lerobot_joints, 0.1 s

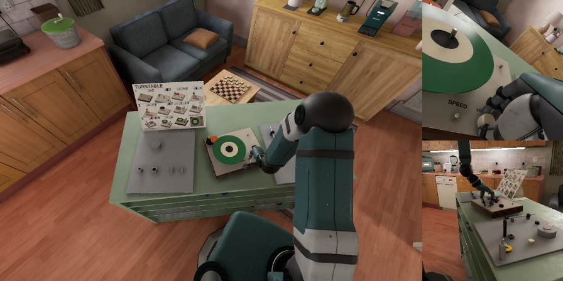R joints -29 52 126 -35 5, 452 236 69, -2 4 -100, 90 43 0, 15, tips 15 32 124, 24 61 126, 6 63 126. Torso joints 806. Base. Head 32 58. Camera -2 209 904, 45 28 -85, 53 -85 0
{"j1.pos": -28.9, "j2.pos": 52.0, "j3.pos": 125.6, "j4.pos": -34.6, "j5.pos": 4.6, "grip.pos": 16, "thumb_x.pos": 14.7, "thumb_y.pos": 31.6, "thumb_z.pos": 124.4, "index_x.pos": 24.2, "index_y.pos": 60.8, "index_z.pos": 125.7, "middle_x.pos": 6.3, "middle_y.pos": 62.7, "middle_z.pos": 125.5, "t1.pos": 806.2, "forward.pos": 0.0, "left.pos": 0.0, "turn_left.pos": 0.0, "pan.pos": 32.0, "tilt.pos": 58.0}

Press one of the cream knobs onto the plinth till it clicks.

{"j1.pos": -28.9, "j2.pos": 53.1, "j3.pos": 124.9, "j4.pos": -35.0, "j5.pos": 4.6, "grip.pos": 0, "thumb_x.pos": 20.6, "thumb_y.pos": 71.6, "thumb_z.pos": 103.4, "index_x.pos": 20.2, "index_y.pos": 39.8, "index_z.pos": 116.7, "middle_x.pos": 5.3, "middle_y.pos": 42.8, "middle_z.pos": 115.5, "t1.pos": 806.0, "forward.pos": 0.0, "left.pos": 0.0, "turn_left.pos": 0.0, "pan.pos": 32.2, "tilt.pos": 58.0}
